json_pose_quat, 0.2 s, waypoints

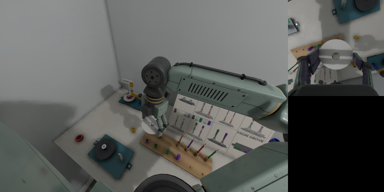R 465 128 980, 0 0 -100, 31 95 0, 92. Base. Camera 230 41 1346, 67 37 -64, 48 -88 0
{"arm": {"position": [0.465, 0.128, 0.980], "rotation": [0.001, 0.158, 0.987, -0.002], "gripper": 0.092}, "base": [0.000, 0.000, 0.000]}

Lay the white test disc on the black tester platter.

{"arm": {"position": [0.439, 0.171, 0.964], "rotation": [0.000, 0.124, 0.992, -0.001], "gripper": 0.090}}
